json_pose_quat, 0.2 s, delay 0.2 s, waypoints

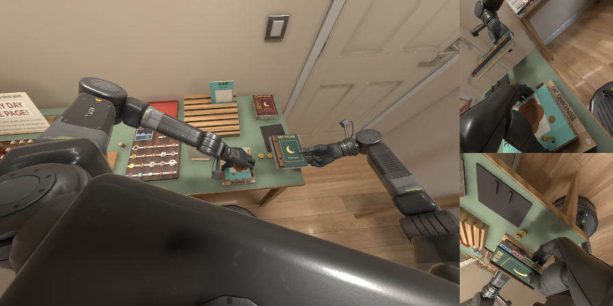R 410 -167 128, -36 92 13, -5 12 -99, 12, tips 15 37 123, 24 64 125, 7 64 124, -10 43 56, -22 42 51. L 311 64 34, 0 3 -100, -37 93 3, 96, tips 15 14 121, 21 -112 120, 4 -114 121, -12 -112 119, -28 -105 102. Base. Head 17 62. Camera 53 18 669, 45 14 -88, 29 -96 0
{"right": {"position": [0.410, -0.167, 0.128], "rotation": [0.737, -0.650, -0.122, 0.140], "gripper": 0.012, "thumb": [0.015, 0.037, 0.123], "index": [0.024, 0.064, 0.125], "middle": [0.007, 0.064, 0.124], "ring": [-0.010, 0.043, 0.056], "little": [-0.022, 0.042, 0.051]}, "left": {"position": [0.311, 0.064, 0.034], "rotation": [0.001, -0.188, 0.982, 0.014], "gripper": 0.096, "thumb": [0.015, 0.014, 0.121], "index": [0.021, -0.112, 0.120], "middle": [0.004, -0.114, 0.121], "ring": [-0.012, -0.112, 0.119], "little": [-0.028, -0.105, 0.102]}, "base": [0.000, 0.000, 0.000], "head": [0.295, 1.080]}

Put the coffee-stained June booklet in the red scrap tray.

{"right": {"position": [0.410, -0.166, 0.129], "rotation": [0.737, -0.651, -0.120, 0.137], "gripper": 0.000, "thumb": [0.017, 0.063, 0.111], "index": [0.021, 0.048, 0.119], "middle": [0.006, 0.052, 0.119], "ring": [-0.011, 0.043, 0.056]}, "left": {"position": [0.311, 0.065, 0.041], "rotation": [-0.004, -0.185, 0.983, 0.016], "thumb": [0.015, 0.007, 0.123], "index": [0.020, -0.103, 0.124], "middle": [0.004, -0.109, 0.123], "ring": [-0.012, -0.107, 0.121], "little": [-0.029, -0.105, 0.102]}}
